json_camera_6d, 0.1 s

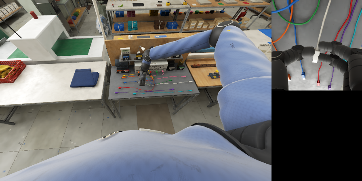R 55 -87 1010, -12 50 86, 6 87 -49, 6, tips 0 -15 158, 15 12 159, -15 14 160. Base. Camera 878, 0 -52 -85
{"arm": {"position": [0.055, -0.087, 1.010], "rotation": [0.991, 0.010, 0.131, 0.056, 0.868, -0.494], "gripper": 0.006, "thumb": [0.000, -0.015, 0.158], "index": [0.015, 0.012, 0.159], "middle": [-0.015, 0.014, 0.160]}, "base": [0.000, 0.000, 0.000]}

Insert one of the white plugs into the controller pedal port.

{"arm": {"position": [0.088, -0.093, 0.988], "rotation": [0.989, 0.137, 0.055, -0.092, 0.865, -0.493], "gripper": 0.000, "thumb": [0.000, -0.002, 0.150], "index": [0.015, 0.002, 0.153], "middle": [-0.015, 0.002, 0.153]}, "base": [0.000, 0.000, 0.000]}
